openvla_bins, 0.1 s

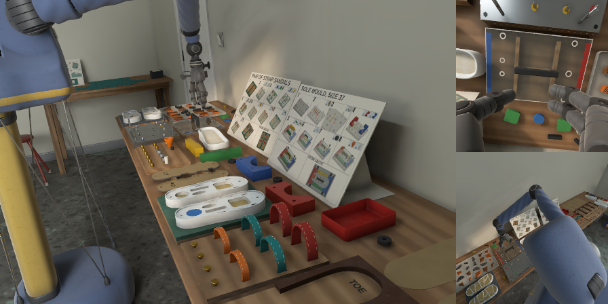R -135 -238 1925, 9 95 31, -37 -26 89, 59, tips 0 -41 167, 15 40 168, -15 40 168. Base. Camera 474, -9 -94 -32

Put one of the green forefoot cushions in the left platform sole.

147 127 125 128 139 132 98 128 128 128 128 128 128 128 128 128 128 128 128
